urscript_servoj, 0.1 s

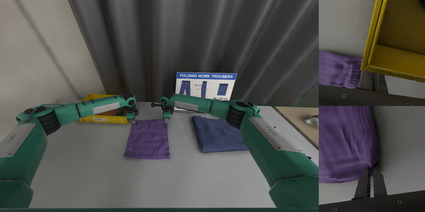R joints 76 17 -93 74 -101 79 -32, 656 -47 14, 0 0 -100, 100 2 0, 7. L joints 76 34 -93 84 79 -77 -38, 648 186 14, 0 0 -100, 100 0 0, 3. Torso joints 630. Base. Head 0 42. Camera 138 0 628, 74 0 -67, 0 -100 0
servoj([1.3296, 0.2933, -1.6315, 1.2903, -1.7594, 1.3837, -0.5656]) # right
rq_move(239) # right
servoj([1.3277, 0.5894, -1.6318, 1.4592, 1.3848, -1.3484, -0.6707]) # left
rq_move(248) # left
set_torso([0.630])
set_base([0.000, 0.000, 0.0000])
set_head([-0.0012, 0.7330])

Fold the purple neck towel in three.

servoj([1.3313, 0.2920, -1.6316, 1.2909, -1.7579, 1.3876, -0.5650]) # right
rq_move(245) # right
servoj([1.3286, 0.5882, -1.6300, 1.4552, 1.3886, -1.3525, -0.6741]) # left
rq_move(239) # left
